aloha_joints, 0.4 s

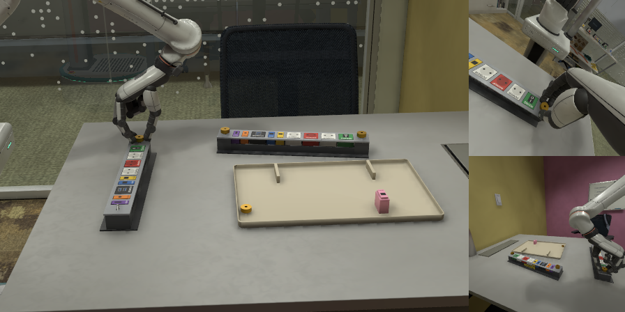R joints -14 41 84 -26 111 160, 526 136 66, -1 -2 -100, -100 7 1, 16, tips 20 47 176, 34 84 178, 8 84 177, -14 61 79, -31 59 72. Torso joints 451. Base. Camera 624 -1525 741, 9 91 -41, 99 -11 -2
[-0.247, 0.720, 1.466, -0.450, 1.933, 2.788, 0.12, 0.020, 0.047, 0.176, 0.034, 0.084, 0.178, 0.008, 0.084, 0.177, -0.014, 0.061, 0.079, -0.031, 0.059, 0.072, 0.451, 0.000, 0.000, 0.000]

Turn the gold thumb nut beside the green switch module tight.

[-0.254, 0.716, 1.470, -0.479, 1.939, 2.725, 0.17, 0.021, 0.043, 0.176, 0.034, 0.089, 0.178, 0.008, 0.089, 0.177, -0.014, 0.061, 0.080, -0.030, 0.059, 0.072, 0.451, 0.000, 0.000, 0.000]
